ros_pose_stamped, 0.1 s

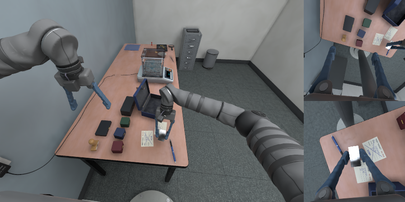R 430 -16 75, -40 6 -92, 15 99 0, 35. L 397 289 326, 0 0 -100, 15 -99 0, 124. Camera 100 8 688, 69 7 -72, 10 -99 0
right_pose: {position: {x: 0.4304, y: -0.0157, z: 0.0751}, orientation: {x: -0.074, y: -0.976, z: -0.015, w: 0.204}}
right_gripper: {position: 0.0347}
left_pose: {position: {x: 0.3974, y: 0.2893, z: 0.3265}, orientation: {x: -0.997, y: -0.074, z: 0.000, w: 0.000}}
left_gripper: {position: 0.1240}

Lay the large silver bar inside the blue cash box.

right_pose: {position: {x: 0.4688, y: -0.0047, z: 0.1127}, orientation: {x: -0.208, y: -0.956, z: -0.042, w: 0.205}}
right_gripper: {position: 0.0265}
left_pose: {position: {x: 0.3973, y: 0.2893, z: 0.3265}, orientation: {x: -0.997, y: -0.074, z: 0.000, w: 0.000}}
